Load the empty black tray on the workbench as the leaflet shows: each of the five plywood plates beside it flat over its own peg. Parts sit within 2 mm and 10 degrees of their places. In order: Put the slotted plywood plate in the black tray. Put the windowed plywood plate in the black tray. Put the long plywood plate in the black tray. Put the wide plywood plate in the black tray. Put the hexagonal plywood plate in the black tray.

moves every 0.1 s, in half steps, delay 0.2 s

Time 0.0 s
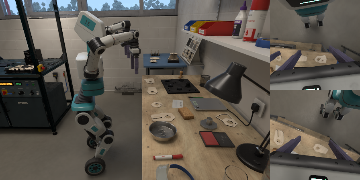C524 R496597553500600500479500598128e441540503 L479583622500600500479500598128e431534677

hold
R500496500 L500496500
R500482500e500482500 L500482500e500482500
R500466500e500464500 L500466500e500464500
R500452500e500456500 L500452500e500456500
R500446500e499456503 L500446500e500458496
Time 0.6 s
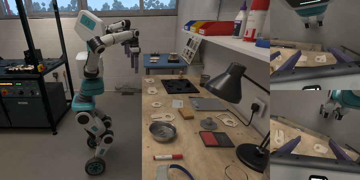C524 R496593553500600500479500598128e441537503 L479579622500600500479500598128e431530677

R500454500e499458503 L500454500e501460497
R500462500e500460500 L500462500e500460500
R500462500e500460500 L500462500e500460500
R500462500e500460500 L500460500e500460500
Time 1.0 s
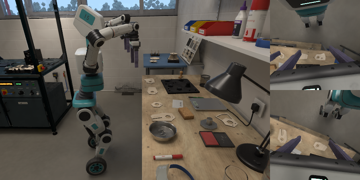C524 R496582553500600500479500598128e441527504 L479569622500600500479500598128e431521677

R500466500e501462497 L500466500e499460503
R500480500e502470496 L500480500e500468504
hold
hold
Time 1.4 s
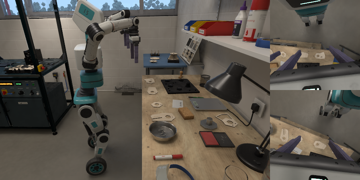C524 R496575553500600499479501598128e441519503 L479562622500600500479500598128e431512677

hold
hold
hold
B500500497
B500500489
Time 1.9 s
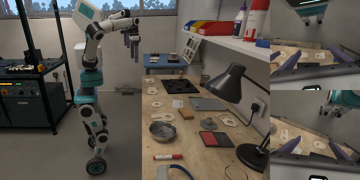C524 R496575553500600499479501598128e441519503 L479562622500600500479500598128e431512677

B500500478
R499500498 L499500498 B500500467
B500500456
R499500498 L501500497 B500500446
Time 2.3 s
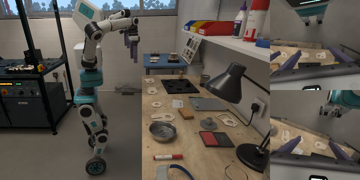C524 R494575550500600499482501598128e438519501 L480562619500600500482500598128e433512676

B500500438
R498500497 B500500432
B500500427
B500500424
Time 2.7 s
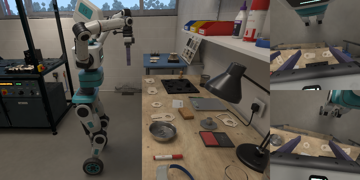C524 R482575531500600500501500600128e415519493 L481562602500600500500500600128e447512664

B500500423
B500500423
B500500425
B500500430
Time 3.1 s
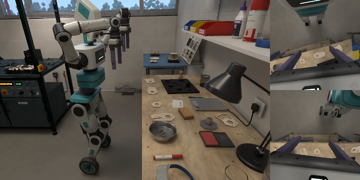C524 R465575513500600500521500598128e394519490 L478562583500600500521500598128e457512653

B500500436
B500500443
B500500451
B500500461
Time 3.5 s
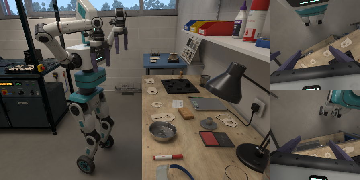C524 R441575497500600500543500590128e365520492 L471562562500600500543500590128e467512634

R503500501 B500500472
L501500502 B500500483
R504500502 B501500493
L501500502 B507500493
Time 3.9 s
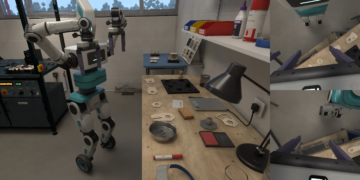C524 R429575492500600500553500585128e355519495 L465562554500600500553500585128e469512626

B516500485
R502500496 B527499473
R501502495 B537499463
R500502496 B545498454
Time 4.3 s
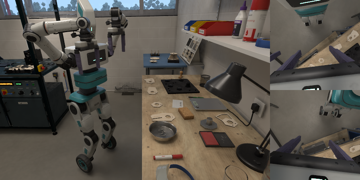C524 R429575489500600499556501583128e355519493 L467561549500600500556500583128e476512619

B552498447
B558497441
L500500496 B562496436
B565496433
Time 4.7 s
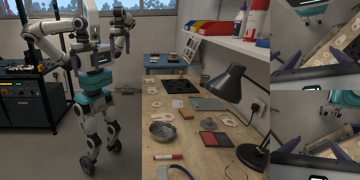C524 R428575472500600499567501574128e356519486 L475562526500600500567500574128e495512592

B567496431
R498500501 B567496432
B565495434
R497500499 B562496437
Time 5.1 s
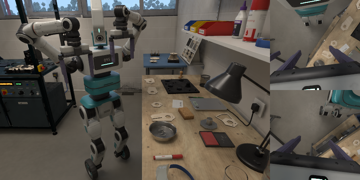C524 R423575449500600500581500558128e355519478 L480562491500600500581500558128e513512552

B557497441
L499500503 B550498448
B543498456
B535498465
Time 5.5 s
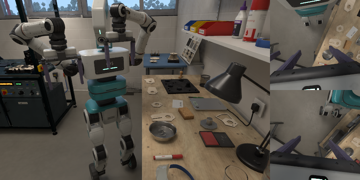C524 R414575428500600500591500542128e353519470 L478562460500600500591500542128e521512515

R501500502 B525499474
B515500484
R502498503
L502498503
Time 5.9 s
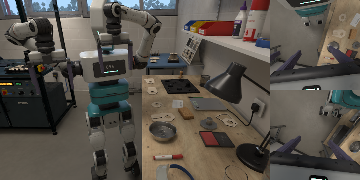C524 R408576418500600500594500533128e351519467 L474562443500600500594500533128e523512498

hold
L500500500
hold
hold
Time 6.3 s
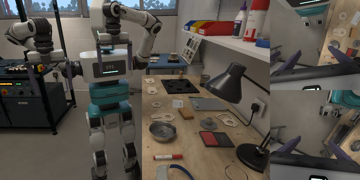C524 R408575419500600500595500533128e351519467 L474562444500600500594500533128e523512498

hold
L514516508500512500494
L533534515500526500500
L552554525500540500500
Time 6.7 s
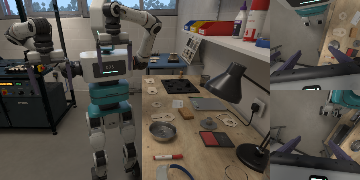C524 R408575418500600500595501533128e351519467 L474562443500600500594500533128e523512498

L568570531500552500500e589526519
L576578536500558500500e595536522
L579582539502562499500e595548522
L579584539502564499500e592554524
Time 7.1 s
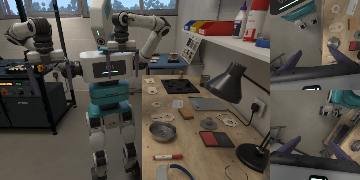C524 R408575418500600500595500533128e351519467 L487575449500600499600500499122e544518502

L579584539502562499500e588560529
L579582539502562499500e582564535
L580582540502564499500e576568541
L579584539500564500500e569570549
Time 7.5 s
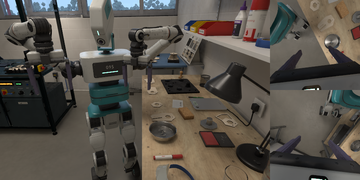C524 R408575418500600500595500533128e351519467 L504594458500600500588500453122e563532509

L579584539500562500500e562572556
L580584540502562499500e555572560
L581582538502564499500e546572565
L581584538501564497500e539572572
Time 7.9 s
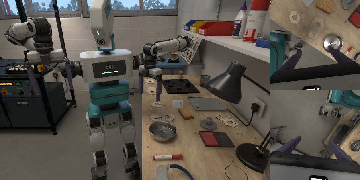C524 R408575418500600500595500533128e351519467 L522612467499600499556500417122e577548521

L578584540499562498500e528568577
L570582535500556500500
L559578528502546499500
L535566516501528497500
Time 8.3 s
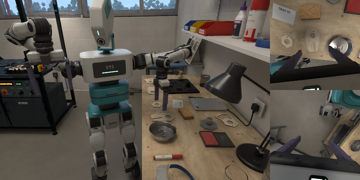C524 R408575418500600500595500533128e351519467 L539631475499600500512500401122e584563538

L513548506499512498500
L504524502
L501508502
hold
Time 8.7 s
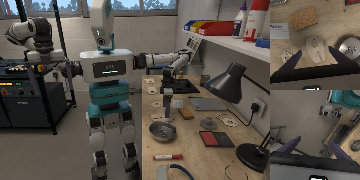C524 R408575418500600500595500533128e351519467 L545644478499600500494500400122e584568542

hold
hold
L500518500
L500536500
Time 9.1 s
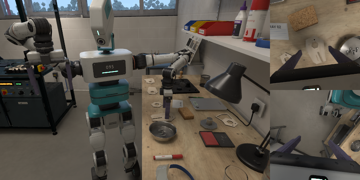C524 R408575418500600500595501533128e351519467 L545644479500600500494500400122e584568542

L500538500
L500530500
L500516500
hold
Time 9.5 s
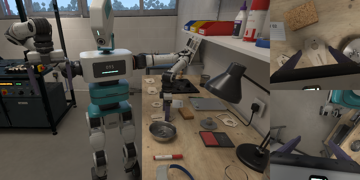C524 R408575418500600500595501533128e351519467 L545651479500600500494500400122e585570541

hold
L500500500500500500460
L500500500500500500460
L500500500500500500460
hold
L500500500500500500460
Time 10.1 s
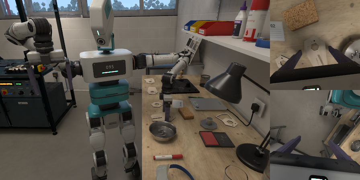C524 R408575418500600500595501533128e351519467 L545652479500600500494500400116e585570541

L500500500500500500460
L500500500500500500490
L500500500500500500490
L500500500500500500490
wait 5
L502472503500498500500
L506446510500496500500
L522434536500486500500
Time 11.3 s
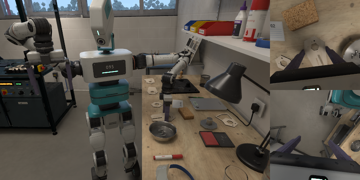C524 R408575418500600500595501533128e351519467 L545652479500600500494500400095e585570541

L540438562500474500500
L554462586502464499500
L562486598502460499500e462566623
L565498603502458499500e447578621
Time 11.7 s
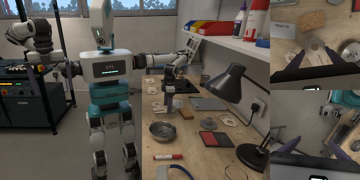C524 R408575418500600500595500533128e351519467 L552638488500600499508499400095e582575561

L565502603503456501500e435566614
L565502603503456501500e429530606
L566500605503458498500e424496599
L567500607503458498500e420468592
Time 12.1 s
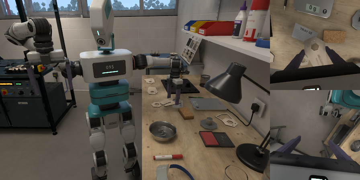C524 R408575418500600500595500533128e351520467 L565637510499600499540499408095e568588587

L567500607502456499500e421444578
L568498606502456499500e426450563
L567496604503458498500
L566498602502458499500
